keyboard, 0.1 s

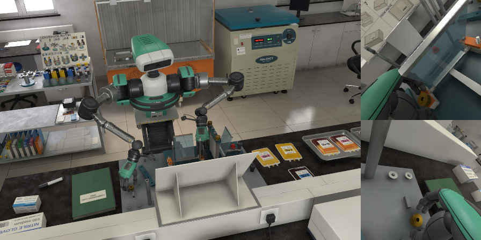R -307 1149 1221, 0 100 0, -55 0 -84, 41, tips 15 19 124, 24 75 125, 6 75 125, -10 40 66, -21 39 60. L 69 1099 1446, 5 100 -2, 5 2 100, 34, tips 15 -22 125, 24 -71 125, 7 -71 126, -10 -40 66, -21 -39 59. Base. Camera 1187, -2 52 85, 100 4 0

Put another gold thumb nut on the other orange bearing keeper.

R> x8 thumb 0 2 0 index 0 -2 0 middle 0 -3 0
